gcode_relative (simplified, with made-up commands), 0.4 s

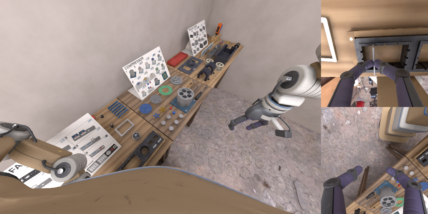R 293 -301 333, 0 0 -100, -9 100 0, 50, tips 0 -34 146, 0 33 147. L 36 260 63, -8 -5 -100, 82 -57 -3, 0, tips 0 6 145, 0 -8 146. Base. Camera 86 6 728, 58 5 -81, 8 -100 0

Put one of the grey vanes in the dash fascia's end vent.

T1 G91 G1 X0.1 Y-0.4 Z-0.1 A0.0 B0.0 C0.0 S49.8
T2 G91 G1 X0.4 Y-0.2 Z-3.4 A0.3 B0.0 C0.1 S0.0
